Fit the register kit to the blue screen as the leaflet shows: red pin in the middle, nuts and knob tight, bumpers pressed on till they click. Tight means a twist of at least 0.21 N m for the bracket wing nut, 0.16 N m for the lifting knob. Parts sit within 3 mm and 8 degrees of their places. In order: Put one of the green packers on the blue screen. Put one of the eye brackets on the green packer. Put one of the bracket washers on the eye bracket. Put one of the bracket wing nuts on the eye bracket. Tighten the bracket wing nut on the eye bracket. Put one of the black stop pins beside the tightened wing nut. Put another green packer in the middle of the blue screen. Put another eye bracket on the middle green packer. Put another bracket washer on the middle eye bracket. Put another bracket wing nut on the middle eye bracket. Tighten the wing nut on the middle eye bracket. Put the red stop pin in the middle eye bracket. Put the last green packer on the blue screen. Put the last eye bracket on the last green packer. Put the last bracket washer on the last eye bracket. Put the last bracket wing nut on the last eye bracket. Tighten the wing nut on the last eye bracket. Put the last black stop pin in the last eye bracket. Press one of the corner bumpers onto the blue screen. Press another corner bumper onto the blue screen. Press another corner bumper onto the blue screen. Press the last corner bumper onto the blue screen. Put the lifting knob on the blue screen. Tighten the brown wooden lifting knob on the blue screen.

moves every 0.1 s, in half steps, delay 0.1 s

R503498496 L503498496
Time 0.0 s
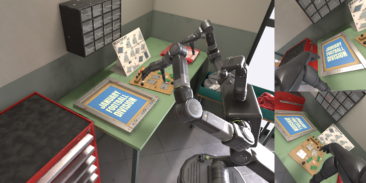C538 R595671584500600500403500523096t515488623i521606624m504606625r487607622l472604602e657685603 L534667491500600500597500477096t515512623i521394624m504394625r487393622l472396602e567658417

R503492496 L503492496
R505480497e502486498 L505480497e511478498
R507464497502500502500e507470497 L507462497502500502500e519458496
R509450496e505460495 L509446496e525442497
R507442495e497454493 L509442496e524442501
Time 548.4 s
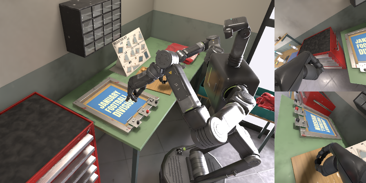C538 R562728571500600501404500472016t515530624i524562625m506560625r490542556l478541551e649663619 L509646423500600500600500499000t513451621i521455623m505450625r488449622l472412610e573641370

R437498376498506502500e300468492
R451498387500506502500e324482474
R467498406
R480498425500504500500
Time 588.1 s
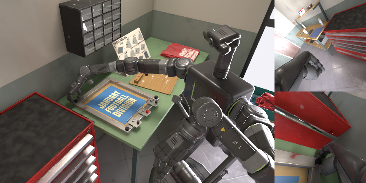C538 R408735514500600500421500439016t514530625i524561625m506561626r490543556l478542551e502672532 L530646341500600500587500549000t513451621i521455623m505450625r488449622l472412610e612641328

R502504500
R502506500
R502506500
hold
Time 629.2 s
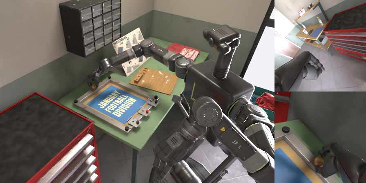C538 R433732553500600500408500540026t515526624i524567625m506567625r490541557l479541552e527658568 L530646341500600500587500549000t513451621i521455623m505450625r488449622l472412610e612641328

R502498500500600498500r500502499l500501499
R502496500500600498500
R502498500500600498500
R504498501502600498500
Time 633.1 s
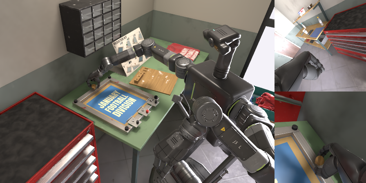C538 R433732553501600500400501509038t515520625i523573626m507574625r490540566l479539559e529658570 L530646342500600500587500549000t513451621i521455623m505450625r488449622l472412610e612641328

R500496500500434502500
R500496500500436500500
R500496500500434500500
R500498500500432500500
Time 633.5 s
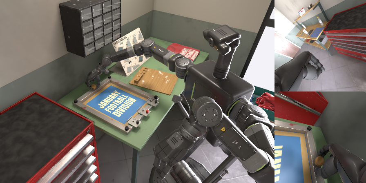C538 R433732553501600501406501467038t515520625i523573626m507574625r490540566l479539559e528658569 L530646341500600500587500549000t513451621i521455623m505450625r488449622l472412610e612641328

R500496498498430502500
R501496496500428502500
R501496496500428502500
R501496496500442500500
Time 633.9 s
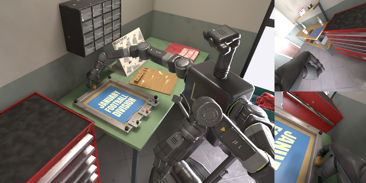C538 R433732553500600500431500428038t515520625i523573626m507574625r490540566l479539559e522662564 L530646342500600500587500549000t513451621i521455623m505450625r488449622l472412610e612641328

R503498496500466500500
hold
hold
hold
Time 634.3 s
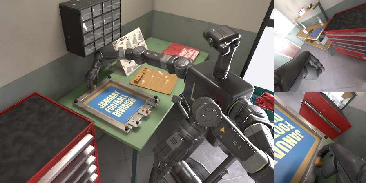C538 R433732553500600500447500415038t515520625i523573626m507574625r490540566l479539559e515666556 L530646341500600500587500549000t513451621i521455623m505450625r488449622l472412610e612641328

Rt500503500i500497500m500498500
R502498500500502500500t500506500i500495500m500496500
Ri500495500m500496500
R502498500500504500500t500505500i500494500m500496500
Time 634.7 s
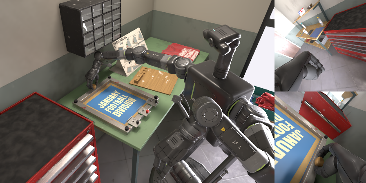C538 R433732553500600500446500416032t515523625i523570626m507571625r490540566l479539559e515666556 L530646341500600500587500549000t513451621i521455623m505450625r488449622l472412610e612641328

R502496498500506500500t500499500i500494500m500496501
R502496498500514500500i500499500m500495501
R502498500500538500500t500506499i500497499m500499499
R502498500500564500500t501515497i499495498m499497498r500500498l500500499
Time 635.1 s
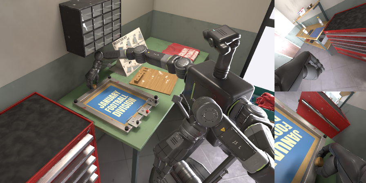C538 R433732553500600500441500419030t515522625i524567626m507568626r490540566l479539559e516665557 L530646341500600500587500549000t513451621i521455623m505450625r488449622l472412610e612641328

R504496501500576500500t502522494i499491497m499494496r500500497l500500497
R504496499500574502500t503522494i498489497m499491497
R502496498500570502500m500490496r500500497
R502496498500568502500t504518495r500500497l501501498
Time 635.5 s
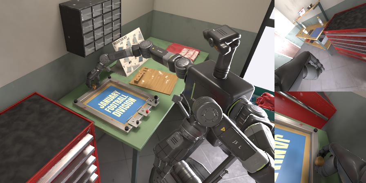C538 R433733553500600500411501455027t514527624i524567625m506569625r490540563l479539557e526660567 L530646342500600500587500549000t513451621i521455623m505450625r488449622l472412610e612641328

R502496498500566500500t503513497i499491498m500493498l501501498
R502496498500566500500t504515496i499490497m500492497r500500497l501501498
R504496499500568500500t504518495i499489497m500491497l500500498
R504496501500572500500t504520494i498488496m500489496r500501497l500500498
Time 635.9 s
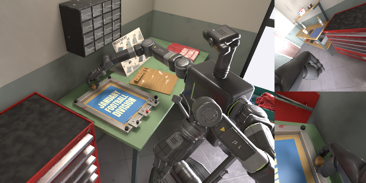C538 R433732553500600500400500497027t514526624i524567626m506569625r490540560l479540554e529658570 L530646342500600500587500549000t513451621i521455623m505450625r488449622l472412610e612641328

R504496501500578500500l500500498
R502496500500586500500r500501498l500501498
R502496500500596500500i498488497e455504467
R502496500502598498500
